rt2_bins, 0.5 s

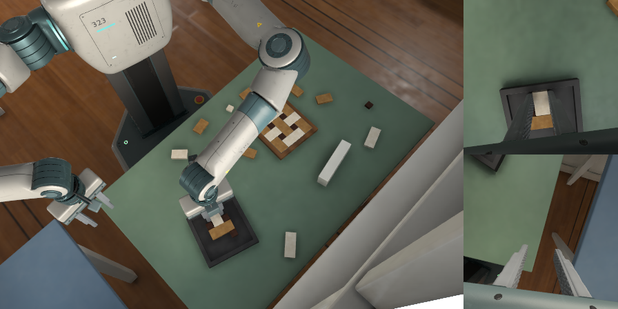R 464 -318 110, 0 0 -100, 32 -95 0, 51. L 609 -61 25, 0 0 -100, 9 100 0, 28. Base. Camera 951 -110 1096, -40 16 -90, 54 84 -8

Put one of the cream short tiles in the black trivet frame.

0 128 128 128 128 128 128 153 128 128 128 128 128 128 168 128 128 128
